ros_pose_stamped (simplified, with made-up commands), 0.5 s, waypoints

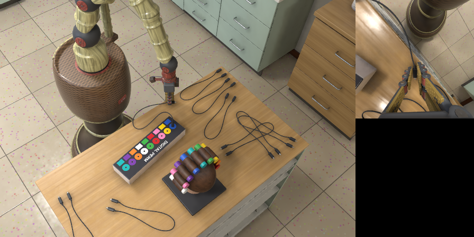R 432 110 872, 2 1 -100, -59 81 0, 13. Base. Camera 1104 -831 2437, -30 46 -83, 82 58 2
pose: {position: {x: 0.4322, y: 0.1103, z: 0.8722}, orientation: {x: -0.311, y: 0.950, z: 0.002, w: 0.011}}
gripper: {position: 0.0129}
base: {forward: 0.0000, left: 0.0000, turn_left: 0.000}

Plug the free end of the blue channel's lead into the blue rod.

pose: {position: {x: 0.4322, y: 0.1104, z: 0.8799}, orientation: {x: -0.313, y: 0.950, z: 0.002, w: 0.013}}
gripper: {position: 0.0000}
